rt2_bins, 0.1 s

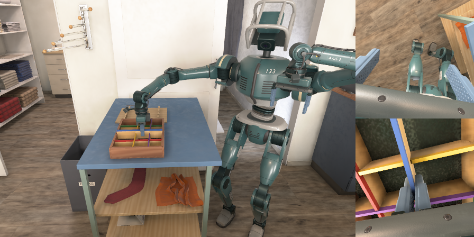R 531 -440 59, 0 0 -100, -75 -66 -1, 4. L 356 216 324, 0 0 -100, 0 -100 0, 110. Base. Camera 1282 389 650, -72 -56 -41, -62 79 1

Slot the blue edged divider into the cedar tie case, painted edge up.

0 128 128 124 128 128 128 254 128 128 128 128 128 128 0 128 128 128
